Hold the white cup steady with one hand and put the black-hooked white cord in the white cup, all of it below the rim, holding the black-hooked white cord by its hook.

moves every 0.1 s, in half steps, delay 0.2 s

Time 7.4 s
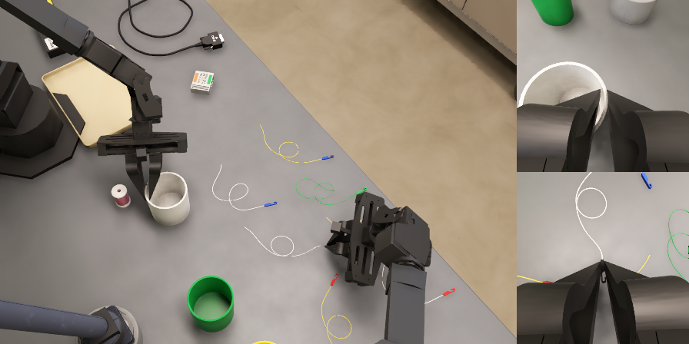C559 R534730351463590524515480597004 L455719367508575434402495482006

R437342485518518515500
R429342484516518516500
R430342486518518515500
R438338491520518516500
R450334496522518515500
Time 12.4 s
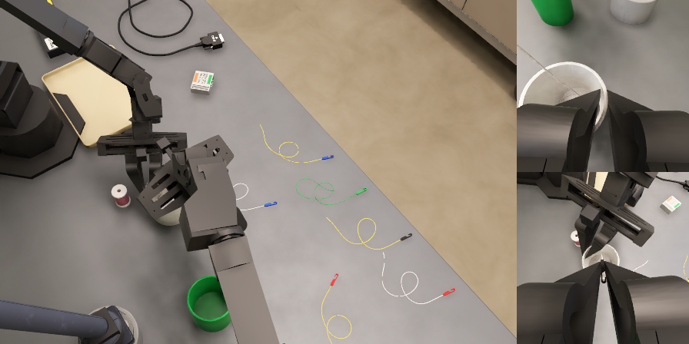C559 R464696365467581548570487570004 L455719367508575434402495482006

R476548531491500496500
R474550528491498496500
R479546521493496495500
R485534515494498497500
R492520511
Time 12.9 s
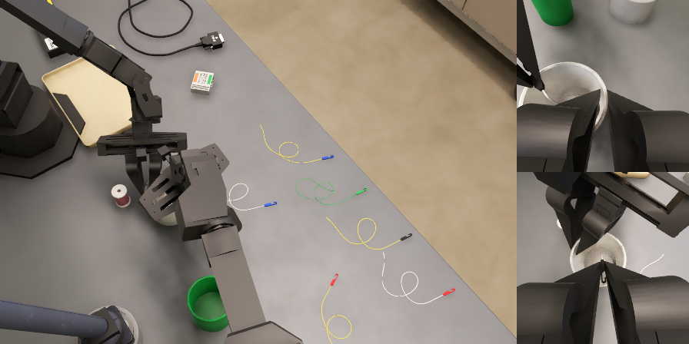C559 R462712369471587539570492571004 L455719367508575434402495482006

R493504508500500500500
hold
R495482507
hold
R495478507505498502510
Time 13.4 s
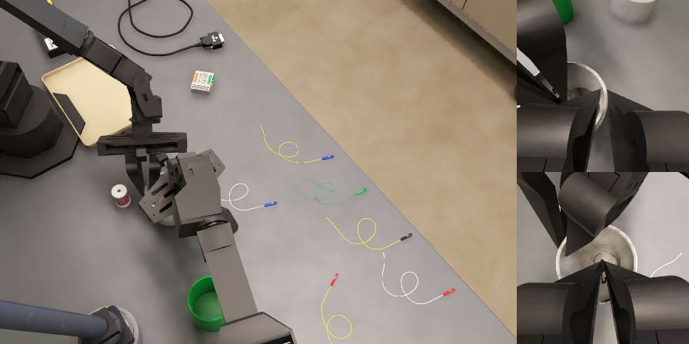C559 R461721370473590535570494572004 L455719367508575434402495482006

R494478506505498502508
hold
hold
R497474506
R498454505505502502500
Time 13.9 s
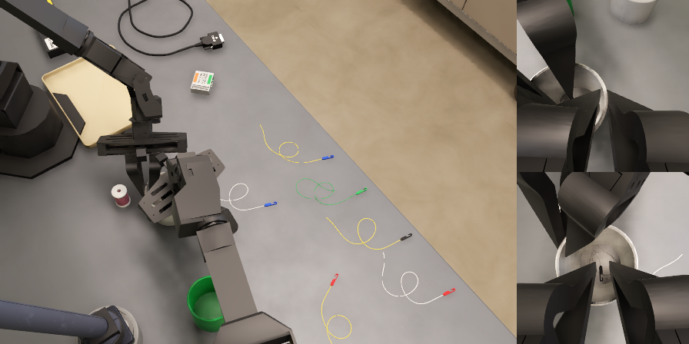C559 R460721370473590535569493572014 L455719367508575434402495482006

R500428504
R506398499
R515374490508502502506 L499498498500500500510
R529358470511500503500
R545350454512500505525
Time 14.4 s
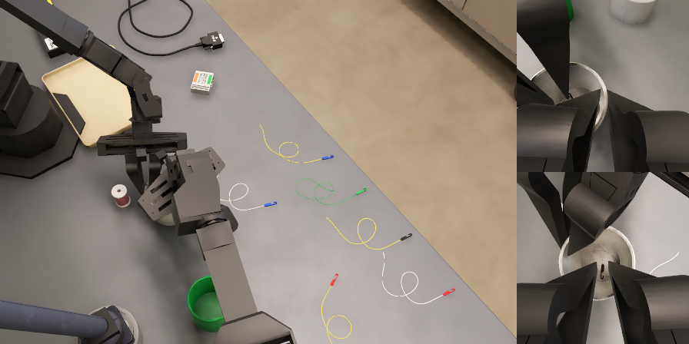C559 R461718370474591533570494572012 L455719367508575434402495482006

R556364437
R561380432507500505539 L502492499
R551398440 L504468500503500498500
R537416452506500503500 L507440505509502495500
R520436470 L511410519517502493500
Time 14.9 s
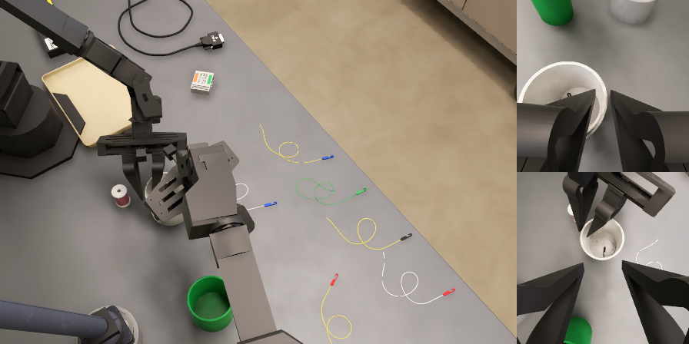C559 R469701360473590534569494572045 L455720367508575434402495482016

L507396542524504494525
R504458491 L500398573530502497500
L494406600535502497540
R502460495 L493422602530502497538
L493440586526502497500
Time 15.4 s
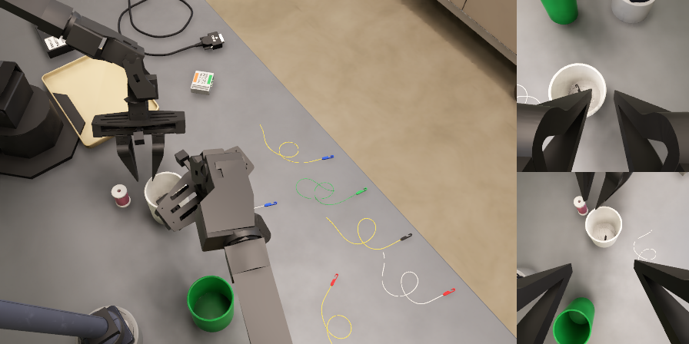C559 R473695355473590533569494572066 L454708372506582443402494482028

L498458554
L501470527
R501458497
hold
hold
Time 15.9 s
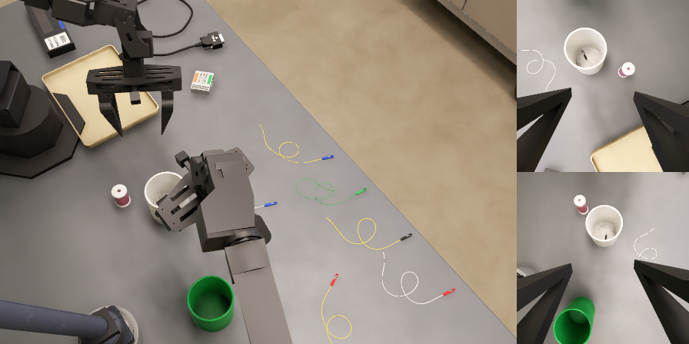C559 R473695354473591533569494572066 L452699387504590457402495482066

hold
hold
hold
hold
hold
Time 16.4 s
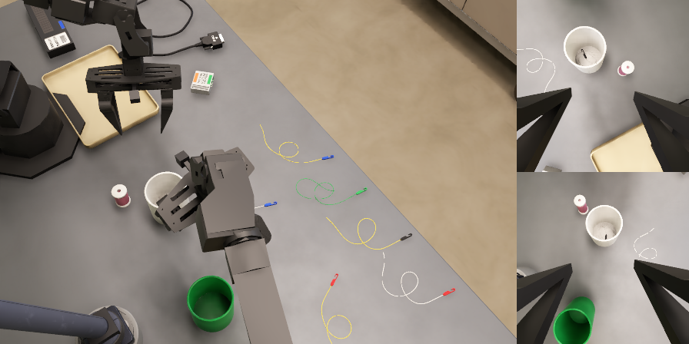C559 R473695354473591533569494572066 L452699387503590457402495482066

hold
hold
hold
hold
hold
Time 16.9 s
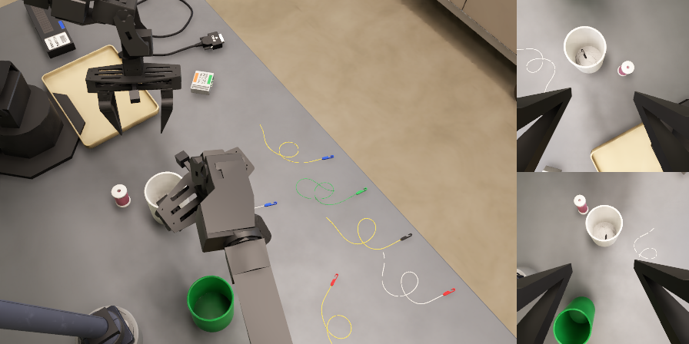C559 R473695354473591533569494572066 L452699387503590457402495482066

done
